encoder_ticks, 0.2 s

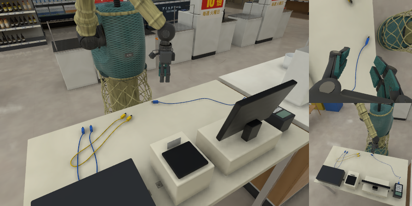R joints 150 -2 39 116 -29 -44 169, 560 85 989, 2 -6 -100, -94 34 -3, 64. Torso joints 573. Base. Camera 1350 -311 1444, -75 32 -58, 41 91 -3
3758,2022,2495,3372,1715,1551,3969,64,573,0,0,2048

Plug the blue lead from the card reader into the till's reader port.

3763,2025,2496,3378,1746,1524,3966,64,572,0,0,2048
